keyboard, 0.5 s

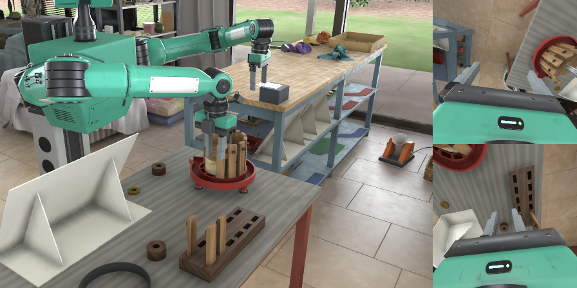R 6 524 1101, 1 100 0, 81 0 -59, 32. L 172 465 1615, 0 100 -1, -44 -1 -90, 110. Base. Camera 768, 1 41 91, 100 -2 0

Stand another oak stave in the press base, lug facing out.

R> d11 f18 s117 q1
